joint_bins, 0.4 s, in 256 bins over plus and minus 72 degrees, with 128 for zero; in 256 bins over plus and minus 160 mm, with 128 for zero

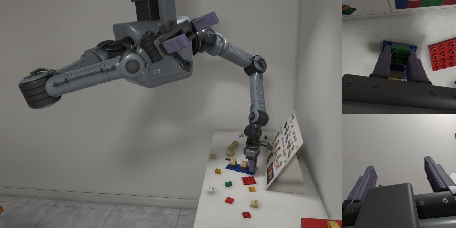R joints 69 68 -64 132 19 -60 85, 583 -264 808, 97 -3 23, 6 -93 -36, 94. L joints 27 60 -92 90 -29 -26 -54, 231 377 25, 0 0 -100, 37 -93 0, 30. Torso joints 611. Base. Camera 1076 -701 848, -78 53 -34, 59 80 -10

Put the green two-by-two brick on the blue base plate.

128 128 128 128 128 128 128 255 128 129 128 129 127 128 128 118 128 128 128 128
